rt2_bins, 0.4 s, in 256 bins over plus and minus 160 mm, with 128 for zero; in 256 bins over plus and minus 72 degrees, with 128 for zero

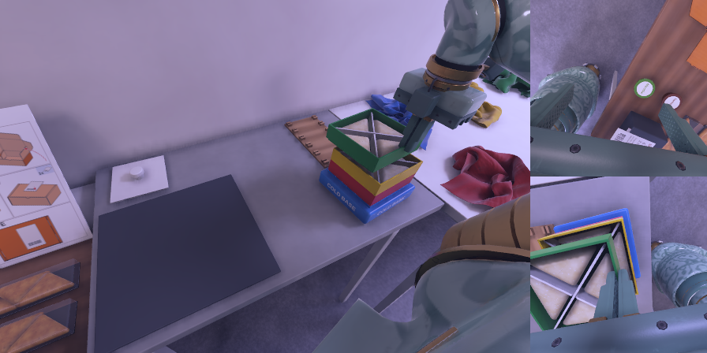R 283 -496 174, 3 0 -100, -99 16 -2, 2. L 285 429 155, -1 0 -100, 100 0 -1, 110. Base. Head -40 46. Camera 181 -52 454, 54 -45 -71, -64 -77 0

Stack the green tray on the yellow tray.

0 122 126 128 128 128 128 255 128 128 128 128 128 128 0 128 128 128 128 128
